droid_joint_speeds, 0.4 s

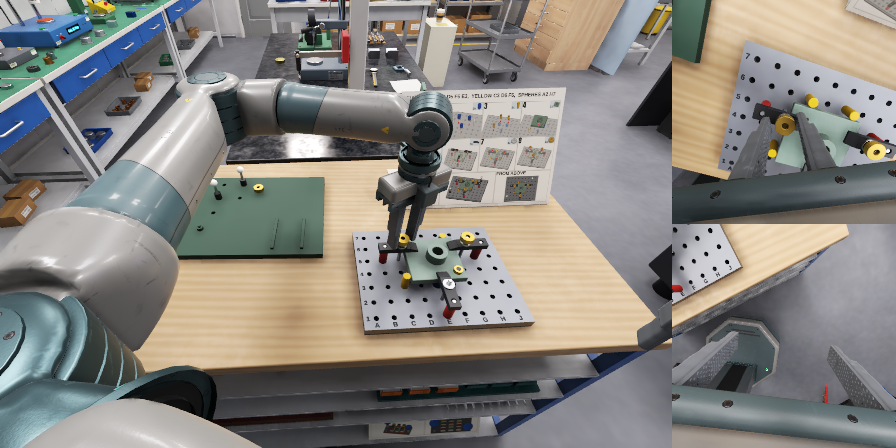R joints 103 55 -84 129 -74 98 -105, 453 -261 224, 0 0 -100, 0 -100 0, 128. L joints 88 35 -89 109 -91 91 -46, 570 147 96, 0 0 -100, 87 -50 0, 37. Torso joints 716. Base. Head 31 45. Camera 126 41 574, 60 36 -71, 51 -86 0

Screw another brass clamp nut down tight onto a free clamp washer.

[0.00, 0.00, 0.00, 0.00, 0.00, 0.00, 0.00, 0.00, -0.01, 0.00, 0.02, 0.00, 0.00, 0.02, 2.01, 0.71, 0.001, 0.000, 0.000, 0.000, 0.00, 0.00]
